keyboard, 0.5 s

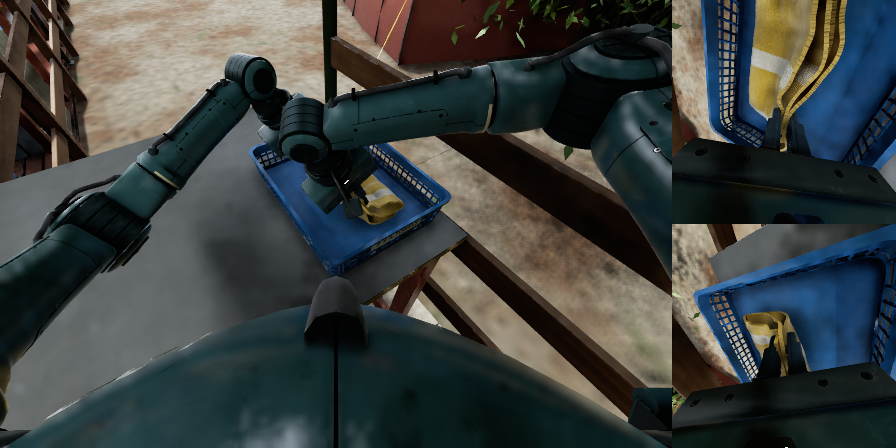R 42 383 351, 38 89 25, -74 46 -49, 10. L -49 381 492, 40 88 24, -74 47 -49, 9. Base. Head 0 52. Camera 1242, 0 79 62, 100 0 0

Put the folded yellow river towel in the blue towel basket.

R> a7 f9 s4 x5 L> a6 f9 s4 x4
